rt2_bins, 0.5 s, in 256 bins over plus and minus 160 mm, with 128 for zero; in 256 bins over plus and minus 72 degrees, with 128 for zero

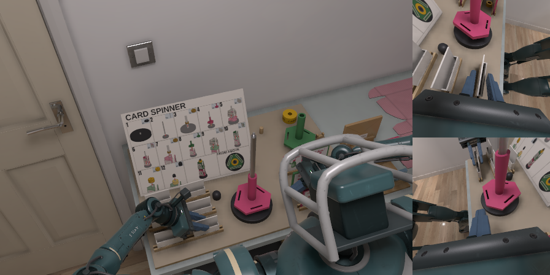R 379 -66 117, 0 79 -61, 100 0 0, 0. L 394 210 75, 1 -71 -70, -100 0 -1, 25. Base. Camera -299 335 1202, 67 -15 -73, -29 -96 -6

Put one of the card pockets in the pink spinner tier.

0 128 128 128 128 128 128 254 128 128 128 128 128 128 255 128 128 128
